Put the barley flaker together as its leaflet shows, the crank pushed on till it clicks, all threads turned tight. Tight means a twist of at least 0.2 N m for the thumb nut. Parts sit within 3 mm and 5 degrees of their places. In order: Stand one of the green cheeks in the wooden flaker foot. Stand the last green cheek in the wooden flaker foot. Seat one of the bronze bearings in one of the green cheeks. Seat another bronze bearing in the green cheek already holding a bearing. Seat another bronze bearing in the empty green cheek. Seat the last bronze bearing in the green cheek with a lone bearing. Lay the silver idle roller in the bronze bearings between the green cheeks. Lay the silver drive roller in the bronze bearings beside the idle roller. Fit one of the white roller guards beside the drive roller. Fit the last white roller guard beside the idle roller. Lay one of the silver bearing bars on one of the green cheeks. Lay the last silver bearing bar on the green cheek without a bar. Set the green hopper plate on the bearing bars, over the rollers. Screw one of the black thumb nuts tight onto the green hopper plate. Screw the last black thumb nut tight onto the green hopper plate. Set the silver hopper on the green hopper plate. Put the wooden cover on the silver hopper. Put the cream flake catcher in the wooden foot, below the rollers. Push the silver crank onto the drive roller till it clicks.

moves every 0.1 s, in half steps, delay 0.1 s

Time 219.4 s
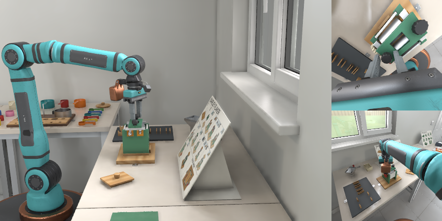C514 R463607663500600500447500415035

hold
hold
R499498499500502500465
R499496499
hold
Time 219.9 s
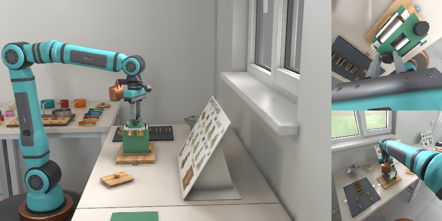C514 R463607663500600500448500414025

R500496500500500500500
R499496501500506500500
R499496501500544500500
R499496501500588500500
R500496500500624500500
R500496500500636500500
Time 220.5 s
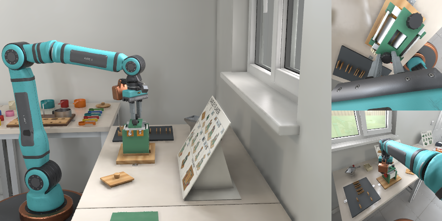C514 R464607663500600500425500434024

R500496500500638500500
R499496499500638500500
R499496499500638500500
R497496500500638500500
R497496500500638500500
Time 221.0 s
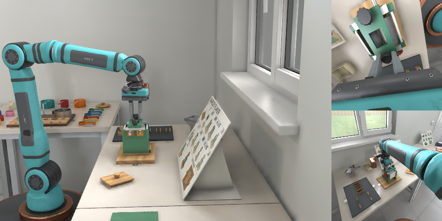C514 R464607663500600500404500528024

R499496501500638500500
R497496500500640500500
R497496500500640500500
R497496500500640500500
R497496500500638500500
